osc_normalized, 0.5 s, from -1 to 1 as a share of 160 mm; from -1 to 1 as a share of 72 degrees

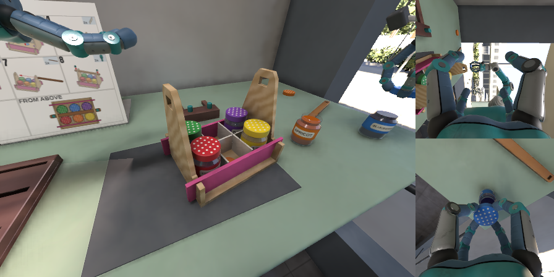R 244 -501 93, -1 0 -100, 4 -100 0, 35, tips 0 -23 122, 26 0 122, 0 25 122, -22 0 122. L 389 -20 216, 18 -98 -1, 70 12 70, 91, tips 0 53 123, 52 0 123, 0 -52 123, -53 0 123. Base. Head -24 38. Camera 156 -35 184, 72 -32 -62, -40 -92 0

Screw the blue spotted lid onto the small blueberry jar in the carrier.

[-0.011, -0.033, -0.073, 0.002, -0.001, 0.039, 0.68, 0.000, 0.000, 0.000, 0.000, 0.000, 0.000, 0.000, 0.000, 0.000, -0.007, 0.000, 0.001, 0.000, 0.000, 0.000, 0.000, 0.000, 0.000, -0.45, 0.000, 0.000, 0.000, 0.000, 0.000, 0.000, 0.000, 0.000, 0.000, 0.000, 0.000, 0.000, 0.000, 0.000, 0.000, 0.000, 0.000]
